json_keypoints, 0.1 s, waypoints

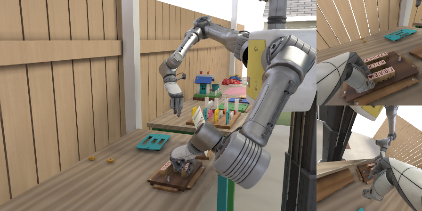R 405 -278 205, 0 0 -100, -28 96 0, 19, tips 14 25 134, 16 75 136, 7 47 80, -11 44 71. L 386 31 44, -13 -35 -93, -94 35 0, 7, tips 16 -34 134, 17 -67 136, 7 -48 68, -11 -46 60. Base. Camera 448 1145 543, 3 -98 -21, -100 -3 -1
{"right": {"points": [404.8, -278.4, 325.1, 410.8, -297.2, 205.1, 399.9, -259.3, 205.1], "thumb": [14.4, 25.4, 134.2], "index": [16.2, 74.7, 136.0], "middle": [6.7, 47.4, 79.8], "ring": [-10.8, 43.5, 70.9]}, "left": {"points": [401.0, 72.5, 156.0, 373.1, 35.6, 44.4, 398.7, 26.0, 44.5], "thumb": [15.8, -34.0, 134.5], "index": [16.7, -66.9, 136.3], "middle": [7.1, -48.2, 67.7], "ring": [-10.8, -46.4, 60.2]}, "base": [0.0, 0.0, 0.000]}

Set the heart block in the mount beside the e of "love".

{"right": {"points": [405.3, -277.8, 356.1, 410.0, -294.9, 236.1, 399.9, -261.0, 236.1], "thumb": [14.9, 28.0, 134.2], "index": [16.1, 71.6, 135.9], "middle": [6.4, 46.5, 79.3], "ring": [-10.8, 43.4, 70.2]}, "left": {"points": [399.2, 73.3, 155.7, 372.7, 35.7, 44.0, 398.0, 26.2, 44.5], "thumb": [16.0, -33.8, 134.1], "index": [17.0, -67.4, 135.8], "middle": [7.0, -48.3, 67.7], "ring": [-10.8, -45.1, 61.7]}, "base": [0.1, -0.1, 0.000]}
